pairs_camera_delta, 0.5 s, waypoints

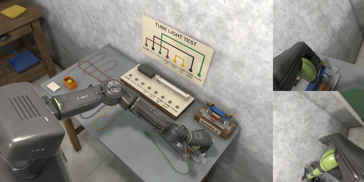R 275 367 577, 34 -65 68, 87 49 4, 96, tips 15 -12 123, 21 106 124, 4 106 125, -13 107 122, -28 104 102. L 307 263 1061, 31 59 74, -94 30 16, 0, tips 21 -44 80, 17 -50 125, 6 -44 75, -10 -40 66, -22 -39 60. Base. Camera 1048, 1 -66 -75

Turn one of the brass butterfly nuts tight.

R: position x=-1 y=+0 z=-1 rotation rx=+0.0 ry=+0.1 rz=-0.1 | L: position x=-5 y=+6 z=-6 rotation rx=-0.1 ry=+0.2 rz=+0.1 thumb thumb_x=+0 thumb_y=+0 thumb_z=+0 index index_x=+0 index_y=+1 index_z=-1 middle middle_x=+0 middle_y=+0 middle_z=+0 ring ring_x=+0 ring_y=+0 ring_z=+0 little little_x=+0 little_y=+0 little_z=+0 | base forward=+0 left=+0 turn_left=+0.0
